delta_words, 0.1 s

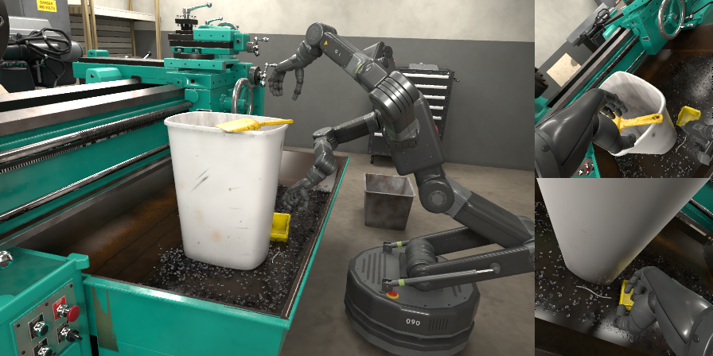R 129 614 1446, -3 98 -17, -94 3 35, 13, tips 18 27 106, 18 66 107, 6 44 74, -10 40 66, -21 39 59. L 70 152 1337, -7 99 11, 78 12 -61, 45, tips 15 -17 124, 21 -77 125, 4 -77 125, -12 -78 122, -28 -80 109. Camera 1141, 1 32 95, 100 -4 0

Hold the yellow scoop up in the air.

R left 12 down 50 near 10 tipaway 3 ccw 3 tipleft 1 open 1t500500500i500500500m500500500r500500500l500500500 L left 20 down 10 away 10 tipnear 7 cw 9 tipleft 3 close 1t500500500i500499500m500501500r500500500l500500500
